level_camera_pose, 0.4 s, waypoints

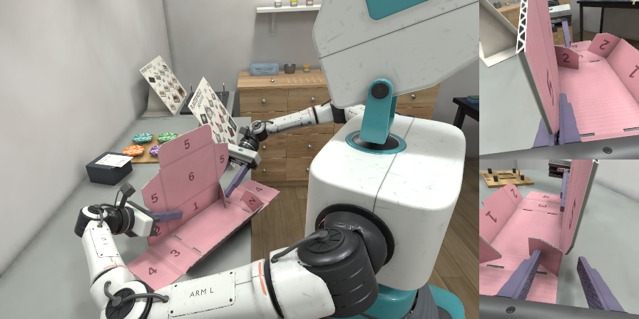R -94 584 870, -55 50 -67, -77 0 64, 63. L -210 573 732, 56 47 68, 77 0 -64, 3. Base. Camera 625, -2 48 88, 100 4 0
R477646467445550433423500564063 L448643433556547568577500436003 B500500500

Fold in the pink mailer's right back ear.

R473646465444547432423500563028 L448643433556547568577500436000
